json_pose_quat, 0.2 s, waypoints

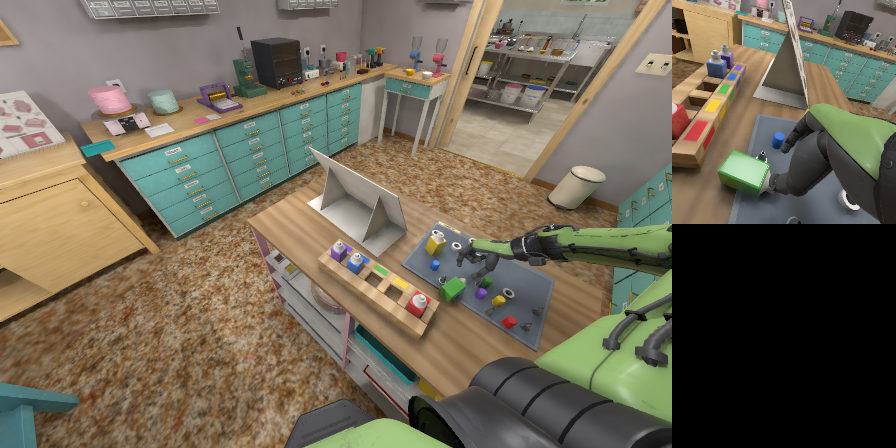R 369 -522 92, -9 32 -94, 97 26 0, 20, tips 15 22 124, 15 71 126, 6 44 74, -10 40 66. Base. Head -17 46. Camera 127 -25 681, 66 -21 -72, -30 -95 0
{"arm": {"position": [0.369, -0.522, 0.092], "rotation": [0.134, -0.600, -0.782, -0.102], "gripper": 0.020, "thumb": [0.015, 0.022, 0.124], "index": [0.015, 0.071, 0.126], "middle": [0.006, 0.044, 0.074], "ring": [-0.010, 0.040, 0.066]}, "base": [0.000, 0.000, 0.000], "head": [-0.301, 0.801]}

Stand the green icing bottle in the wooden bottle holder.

{"arm": {"position": [0.368, -0.522, 0.087], "rotation": [0.128, -0.604, -0.781, -0.098], "middle": [0.006, 0.044, 0.075]}}
